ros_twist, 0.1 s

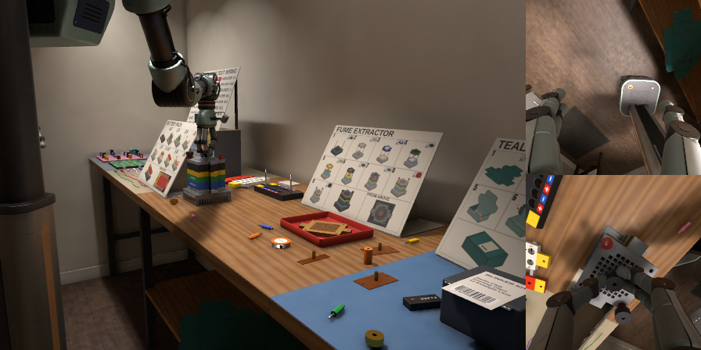R 578 -235 174, 0 0 -100, -97 26 0, 15, tips 0 -17 145, 12 12 145, -12 19 147. L 367 310 221, 0 0 -100, 0 -100 0, 126, tips 0 75 145, 12 -74 147, -12 -74 147. Base. Camera -796 -615 350, 97 13 -18, 14 -99 0

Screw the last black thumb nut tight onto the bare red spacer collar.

right_twist: {linear: {x: -0.001, y: -0.003, z: -0.013}, angular: {x: 0.00, y: 0.00, z: 0.00}}
right_gripper: {position: 0.000}
right_thumb: {thumb_x: 0.000, thumb_y: -0.036, thumb_z: 0.007}
right_index: {index_x: 0.000, index_y: 0.000, index_z: 0.000}
right_middle: {middle_x: 0.000, middle_y: 0.044, middle_z: 0.016}
left_twist: {linear: {x: 0.000, y: 0.000, z: 0.000}, angular: {x: 0.00, y: 0.00, z: 0.00}}
left_gripper: {position: 0.126}
left_thumb: {thumb_x: 0.000, thumb_y: 0.000, thumb_z: 0.000}
left_index: {index_x: 0.000, index_y: 0.000, index_z: 0.000}
left_middle: {middle_x: 0.000, middle_y: 0.000, middle_z: 0.000}
cmd_vel: {linear: {x: 0.000, y: 0.000}, angular: {z: 0.00}}
